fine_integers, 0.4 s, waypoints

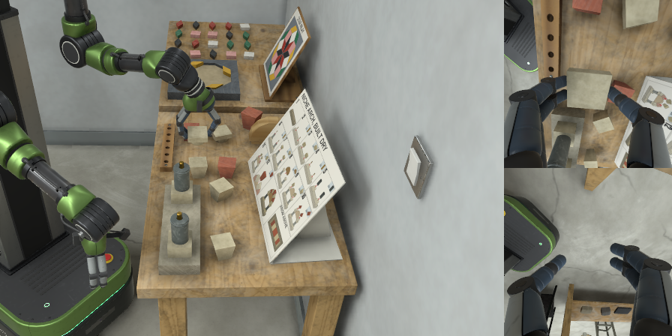R 517 -174 735, 0 -11 -99, 84 -54 6, 65, tips 0 -42 145, 12 40 146, -12 40 146. L 457 295 884, -6 3 -100, 73 68 -2, 53, tips 0 35 145, 12 -35 146, -12 -35 147. Base. Camera 1279 -694 1772, -42 66 -62, 82 57 7
51710,-17429,73456,26738,14635,-769,6470,0,-4152,14520,1151,4027,14631,-1152,4027,14631,45722,29498,88356,-12355,-28202,-59,5266,0,3479,14509,1152,-3496,14642,-1151,-3499,14654,0,0,0

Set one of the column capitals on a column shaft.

51704,-17446,73456,26744,14638,-762,6504,0,-4179,14522,1152,4063,14633,-1151,4063,14633,52663,16379,97272,-13104,-28524,443,3772,0,1927,14212,1152,-2223,14440,-1151,-2235,14454,-7,2,1
